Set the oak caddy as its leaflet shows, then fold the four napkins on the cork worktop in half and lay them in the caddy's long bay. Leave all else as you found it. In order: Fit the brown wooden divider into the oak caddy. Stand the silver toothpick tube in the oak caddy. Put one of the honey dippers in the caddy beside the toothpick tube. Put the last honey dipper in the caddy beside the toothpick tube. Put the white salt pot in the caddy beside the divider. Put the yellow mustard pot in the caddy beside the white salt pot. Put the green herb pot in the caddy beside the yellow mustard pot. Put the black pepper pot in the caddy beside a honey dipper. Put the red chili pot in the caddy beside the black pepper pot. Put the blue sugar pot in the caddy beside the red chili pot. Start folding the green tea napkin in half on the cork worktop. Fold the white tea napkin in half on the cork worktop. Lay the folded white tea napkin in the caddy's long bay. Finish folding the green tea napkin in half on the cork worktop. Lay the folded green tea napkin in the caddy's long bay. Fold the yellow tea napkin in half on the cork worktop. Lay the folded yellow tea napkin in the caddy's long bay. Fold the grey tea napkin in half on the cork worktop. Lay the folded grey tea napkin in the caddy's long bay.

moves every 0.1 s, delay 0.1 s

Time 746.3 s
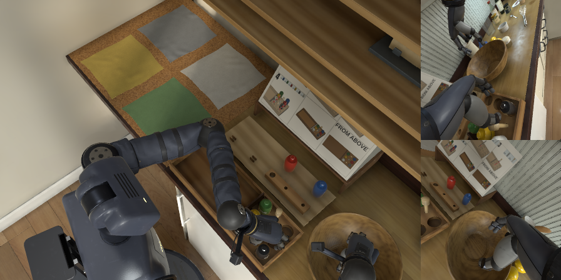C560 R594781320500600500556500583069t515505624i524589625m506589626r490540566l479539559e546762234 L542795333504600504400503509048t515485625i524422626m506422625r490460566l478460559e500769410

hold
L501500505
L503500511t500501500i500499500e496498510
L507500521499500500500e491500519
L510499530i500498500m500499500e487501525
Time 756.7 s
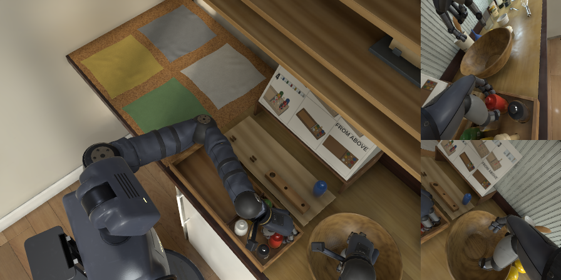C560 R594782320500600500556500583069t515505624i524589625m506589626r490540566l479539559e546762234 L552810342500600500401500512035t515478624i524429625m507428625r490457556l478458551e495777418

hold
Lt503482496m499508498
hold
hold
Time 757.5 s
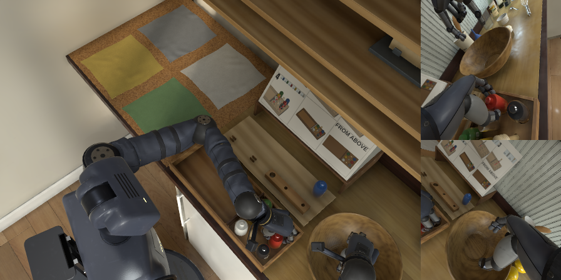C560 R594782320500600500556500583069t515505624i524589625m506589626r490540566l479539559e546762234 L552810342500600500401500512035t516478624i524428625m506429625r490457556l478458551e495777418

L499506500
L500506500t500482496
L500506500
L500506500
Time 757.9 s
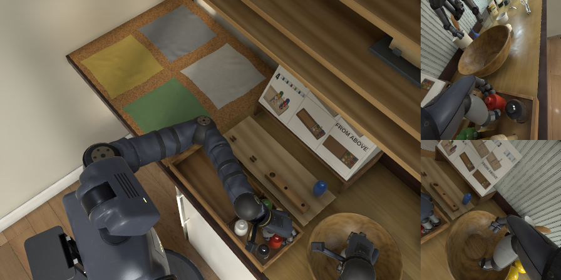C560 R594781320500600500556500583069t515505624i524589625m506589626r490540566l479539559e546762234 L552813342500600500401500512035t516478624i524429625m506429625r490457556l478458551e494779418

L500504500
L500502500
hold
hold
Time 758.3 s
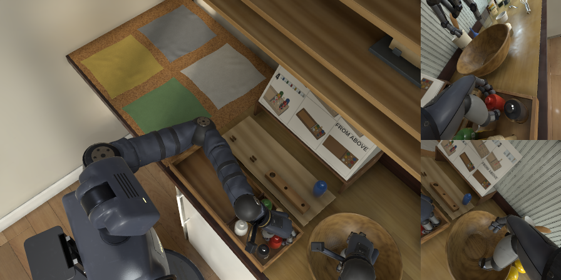C560 R593781320500600500556500583069t515505624i524589625m506589626r490540566l479539559e546762234 L552814341500600500401500512036t515479624i524428625m506429625r490457556l478458551e494779418

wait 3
L500501500
Lt500491498i499505499m500504499
Lt500501500i500501500m500501500
Lt500501500i500498500m500498500
Lt500502500i500497500m500497500
Lt500503500i500496500m500496500
Lm500497500
Lr500501502l500501501
Lr500502504l500502504
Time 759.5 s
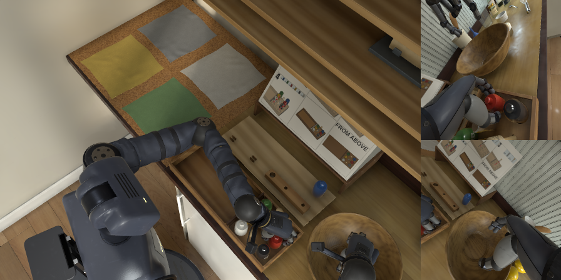C560 R594781320500600500556500583069t515505624i524589625m506589626r490540566l479539559e546762234 L552815341500600500401500512044t515483624i524424625m506424625r490457556l478458551e494780418

Lt500502500i500498500m500498500r501503505l500501503
Lr500501506l501501505
L499499500i500498500
Lr500500503l500500503
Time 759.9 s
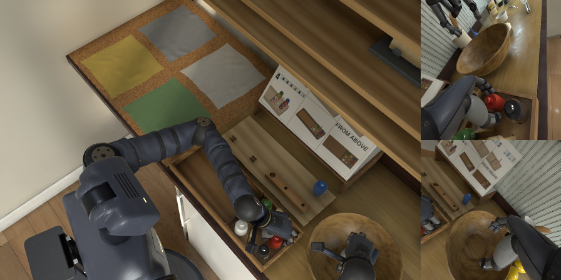C560 R594781320500600500556500583069t515505624i524589625m506589626r490540566l479539559e546762234 L552815341500600500401500512047t515485624i524423625m506422625r490460562l478460556e494780418

L500499500r500500502l500500502
L500499501r500500502
L500497500r500500502l501500501
L500493500l501500501
L500489500
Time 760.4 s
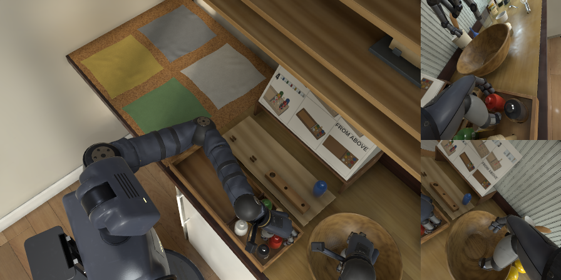C560 R594781320500600500556500583069t515505624i524589625m506589626r490540566l479539559e546762234 L552814341500600500401500512048t515485624i524422625m506422625r490459566l479460558e494779418

L500485500l500501501
L499481500
L499476500
L500474500e504483499
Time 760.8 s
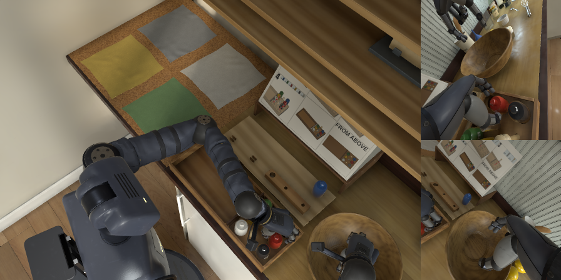C560 R594782320500600500556500583069t515505624i524589625m506589626r490540566l479539559e546762234 L552806341500600500401500512048t515485624i524422625m506422625r490460566l479461560e496775418

L500475500
L500479500
L500486500
L500492500
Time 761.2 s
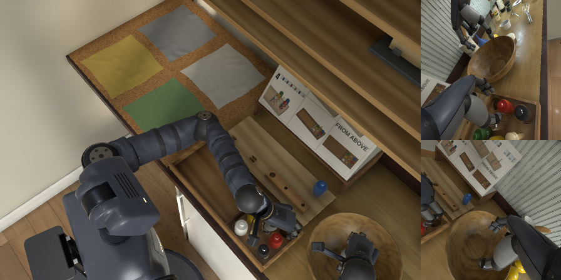C560 R594781320500600500556500583069t515505624i524589625m506589626r490540566l479539559e546762234 L552797341500600500401500512048t515485624i524422625m506422625r490460566l478461560e497770417

hold
hold
hold
L503500505
L508500510t500501500i500499500m500499500
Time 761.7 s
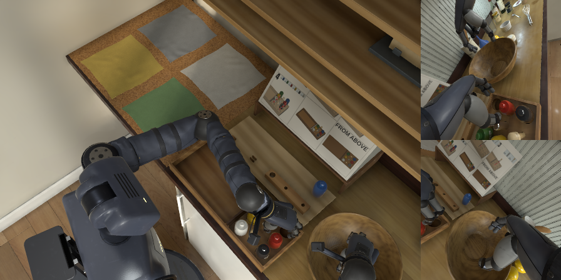C560 R594782320500600500556500583069t515505624i524589625m506589626r490540566l479539559e546762234 L552795341500600500401500512048t515485624i524422625m506422625r490460566l478461560e497769417

L516500518
L522499525i500498500m500498500
L528499532t500501500
L532499536t500502500
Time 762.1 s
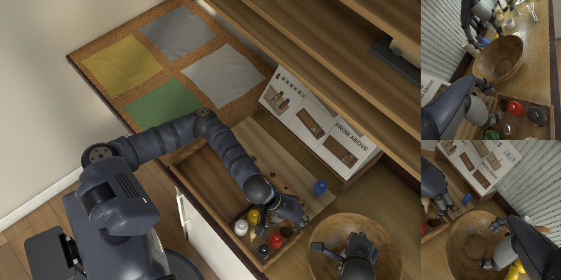C560 R594781320500600500556500583069t515505624i524589625m506589626r490540566l479539559e546762234 L560795350500600500401500512050t515486624i524420625m506421625r490460566l479461560e495769421

L533500538e495495509
L533499538500499500500i500499500m500498500
L533498538t500501500
L533499537t500501500i500498500
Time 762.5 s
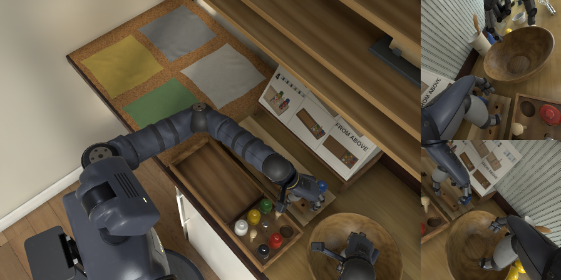C560 R594782320500600500556500583069t515505624i524589625m506589626r490540566l479539559e546762234 L574795366499600500401499511053t515487624i524420625m506419625r490460566l479461560e493767423

L531502534
L527505530500499499500
L522509524
L518513518
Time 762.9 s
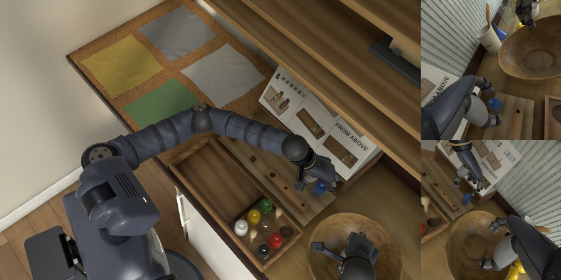C560 R594782320500600500556500583069t515505624i524589625m506589626r490540566l479539559e546762234 L585796379499600500401499511055t515488624i524418625m506418625r490460566l479461560e494767422

L513515512
L509514508
L506511505
L504507503
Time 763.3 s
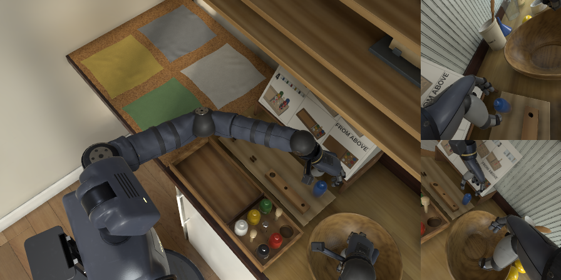C560 R594782320500600500556500583069t515505624i524589625m506589626r490540566l479539559e546762234 L592802385500600500401500510055t515488624i524418625m506418625r490460566l479461560e495769420

hold
L500501500
hold
hold
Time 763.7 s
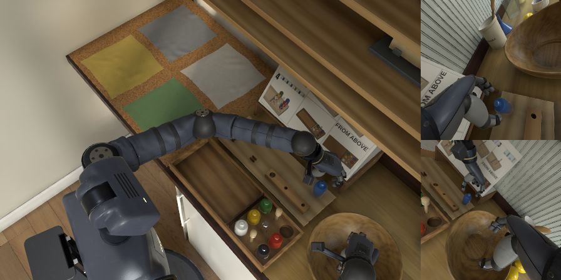C560 R594781320500600500556500583069t515505624i524589625m506589626r490540566l479539559e546762234 L593804386500600500401500510055t515488624i524418625m506418625r490460566l479461560e496770419

L499501500
L499504500
L500508501
L500511501t500499500i500501500
L500514501m500501500
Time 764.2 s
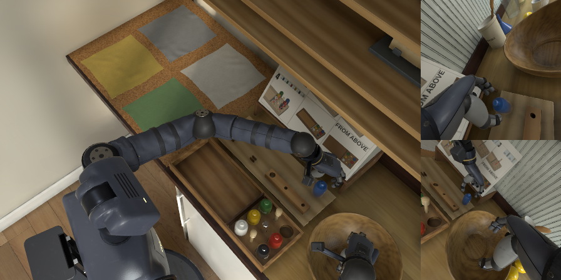C560 R594781320500600500556500583069t515505624i524589625m506589626r490540566l479539559e546762234 L593805386500600500401500510055t515488624i524418625m506418625r490460566l479461560e495771419

L500516500
L500515500i500501500e498504501
L500512500
L500509501
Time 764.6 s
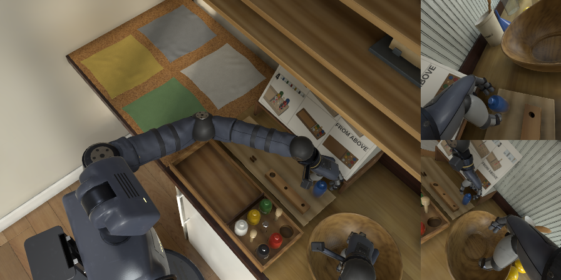C560 R594781320500600500556500583069t515505624i524589625m506589626r490540566l479539559e546762234 L593812386500600500401500510053t515487624i524419625m506419625r490460566l479461560e495774419

L500506500
L500503500
hold
hold
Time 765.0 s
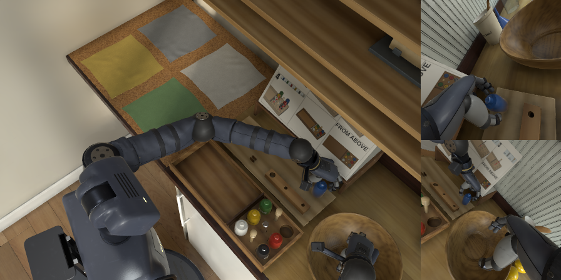C560 R594782320500600500556500583069t515505624i524589625m506589626r490540566l479539559e546762234 L593815386500600500401500510053t515487624i524419625m506419625r490460566l479461560e495775419

hold
Lt500495500i500505500m500505500
hold
Lt500495500i500505500m500505500
Lt500496500i500505500m500505500
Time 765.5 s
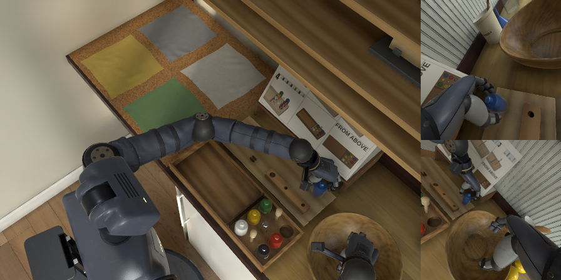C560 R594782320500600500556500583069t515505624i524589625m506589626r490540566l479539559e546762234 L593815386500600500401500510045t515483625i524424625m506423625r490460566l479461560e495775419

Lt500496500i500505500m500505500
Lt500496500i500505500m500505500
Lt500501500i499500500m500502500
Lt500494499i499503499m500502499r500500499l500500499
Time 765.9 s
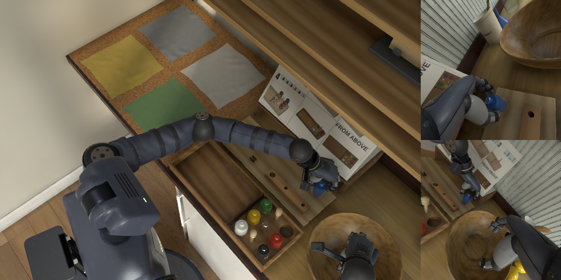C560 R594782320500600500556500583069t515505624i524589625m506589626r490540566l479539559e546762234 L593815386500600500401500510038t515481625i524428626m506428626r490460566l479461560e495775419

Lt501487497i499506499m500505498r500500497l501500498
Lt501481496i499508499m500507498l501499497
Lt501483496i499508498m500507498r500500497
Lt501483497i499510498m500509498r500500497l501500497
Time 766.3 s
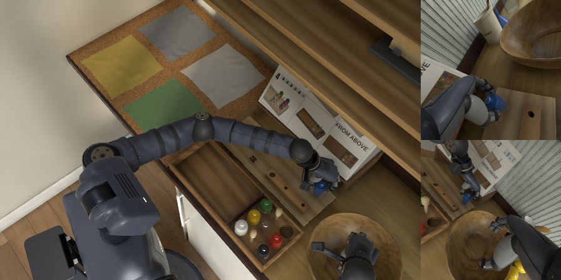C560 R594782320500600500556500583069t515505624i524589625m506589626r490540566l479539559e546762234 L593815386500600500401500510035t515478624i523428626m506428625r490460563l479460557e495775419

Lr500500497l500500498
Lt501483496r500500497l500500498
Lr500500497l500500498
L500498500
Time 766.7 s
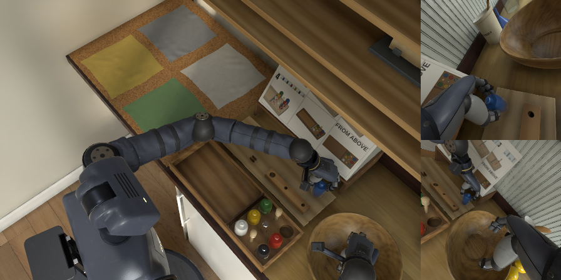C560 R594781320500600500556500583069t515505624i524589625m506589626r490540566l479539559e546762234 L593815386500600500401500510035t515479624i524428625m506429625r490460560l479461554e495775419

L500497500r500499497l500499498
L500493500
L499489500
L499485499r499499499l500499499
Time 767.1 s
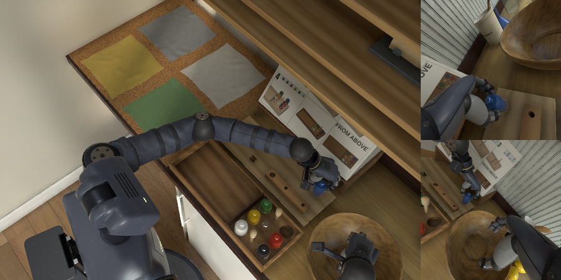C560 R594782320500600500556500583069t515505624i524589625m506589626r490540566l479539559e546762234 L593812386500600500401500510035t515479624i524428625m506429625r490459557l478460552e495774419

L498480499
L496477496
L493475493r500498499l500499499
L488478487
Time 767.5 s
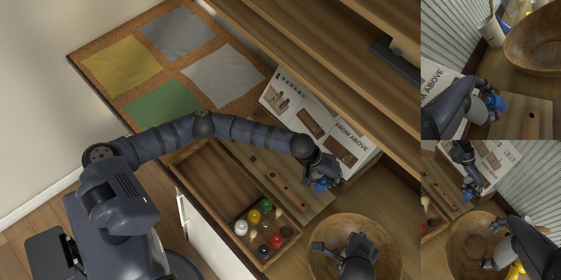C560 R594782320500600500556500583069t515505624i524589625m506589626r490540566l479539559e546762234 L592805385500600500401500510035t515479624i524428625m506429625r490458556l478459551e495771420

L484482480
L480489472
L477494466e500497501
L474498462
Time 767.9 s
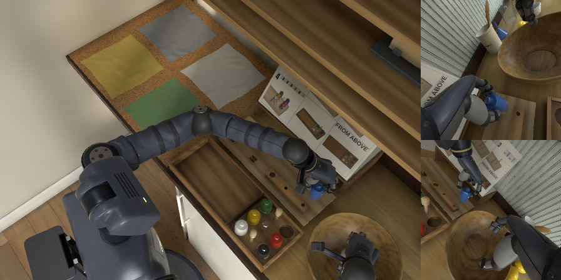C560 R594782320500600500556500583069t515505624i524589625m506589626r490540566l479539559e546762234 L583798373500600500401500510035t515479624i524428625m506429625r490457556l478458550e494769421

L473499462
L471500463
L470500466
L471502472
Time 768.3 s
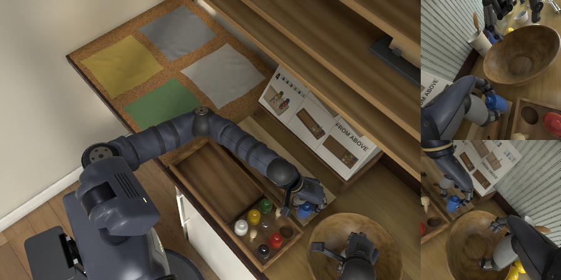C560 R594782320500600500556500583069t515505624i524589625m506589626r490540566l479539559e546762234 L572798359500600500401500510035t515479624i524428625m506429625r490457556l478458550e495769421

L475504478
L481508485
L489513492e499506500
L495516497e498504502
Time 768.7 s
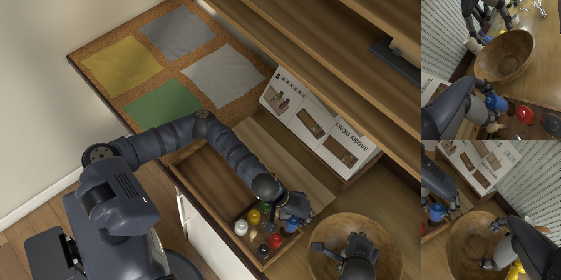C560 R594781320500600500556500583069t515505624i524589625m506589626r490540566l479539559e546762234 L563800351500600500401500510035t515479624i524428625m506429625r490457556l478458550e495772419

L498515499e498506501
L499512499
L500508500
L500504500
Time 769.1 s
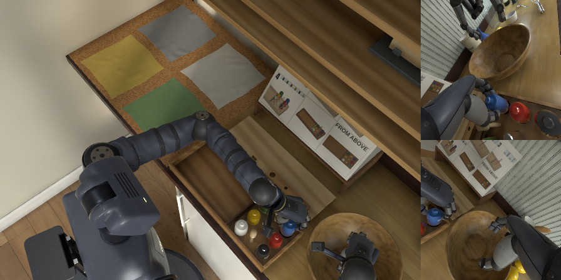C560 R594781320500600500556500583069t515505624i524589625m506589626r490540566l479539559e546762234 L562807350500600500401500510035t515479624i524428625m506429625r490457556l478458550e494775420

hold
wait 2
L500500500
L500501500
L500502500
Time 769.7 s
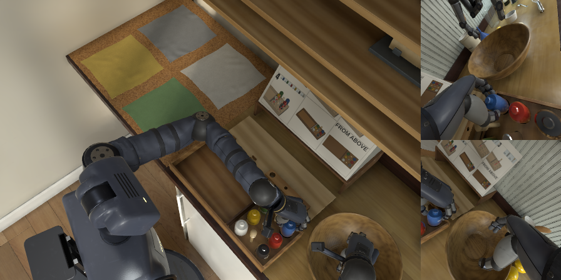C560 R594782320500600500556500583069t515505624i524589625m506589626r490540566l479539559e546762234 L562808350500600500401500510035t515479624i524428625m506429625r490457556l478458550e494775420

L500503500
L500504500
L500505500
hold
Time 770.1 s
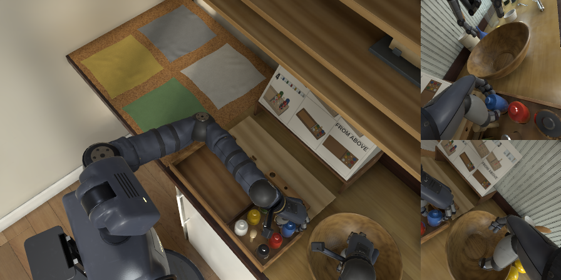C560 R594782320500600500556500583069t515505624i524589625m506589626r490540566l479539559e546762234 L562809350500600500401500510035t515479624i524428625m506429625r490457556l478458550e494776420

L499502500t500483496m500509497
hold
hold
L500499500
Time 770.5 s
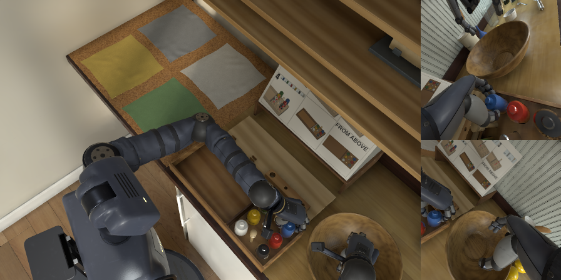C560 R594781320500600500556500583069t515505624i524589625m506589626r490540566l479539559e546762234 L562810350500600500401500510035t515479624i524428625m506429625r490457556l478458550e494777420

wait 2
L500500500
L500501500
L500503500
L499505500
L499506500
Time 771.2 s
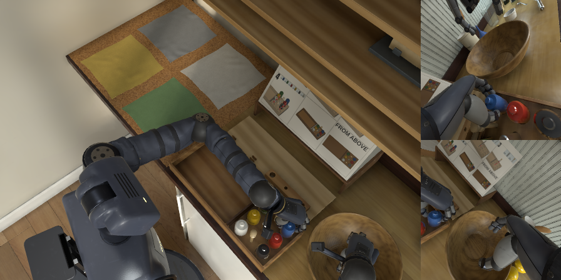C560 R594782320500600500556500583069t515505624i524589625m506589626r490540566l479539559e546762234 L562811350500600500401500510035t515479624i524428625m506429625r490457556l478458550e494777420

L500507500
L500507500
L500505500
L500503500
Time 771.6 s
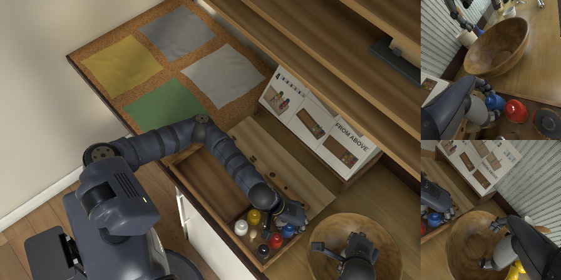C560 R594782320500600500556500583069t515505624i524589625m506589626r490540566l479539559e546762234 L562814350500600500401500510035t515479624i524429625m506429625r490457556l478458550e493779420

L500502500
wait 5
L499501501
Lt500491498i500504499m500504498
L500501500t500501500i500501500m500501500
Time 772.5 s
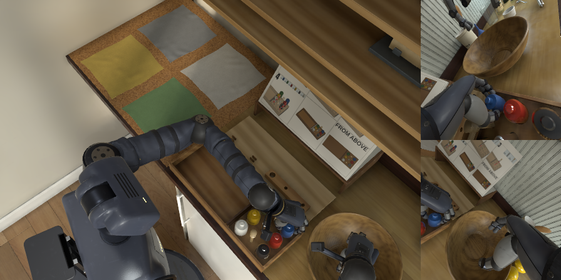C560 R594782320500600500556500583069t515505624i524589625m506589626r490540566l479539559e546762234 L562814350500600500401500510036t515479624i524428625m506429625r490457556l478458550e493779420

L500500500t500502500i500499500m500499500
Lt500502500i500497500m500497500
Lt500503500i500496500m500496500
hold
Lt500501500m500498500r500501502l500501501
Lr500502504l500501503
Lt500502500i500498500m500497500r500502507l501502506
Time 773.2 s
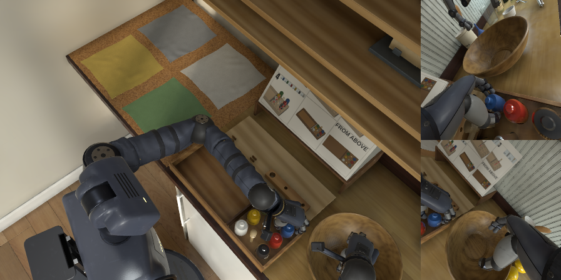C560 R594781320500600500556500583069t515505624i524589625m506589626r490540566l479539559e546762234 L562814350500600500401500510044t515483624i524424625m506424625r490457557l478458551e493779420

Lr500501504l501501504
Li500498500
Lr500500502l500500502
hold
L500499500r500500502
L500497500r500500502l500500502
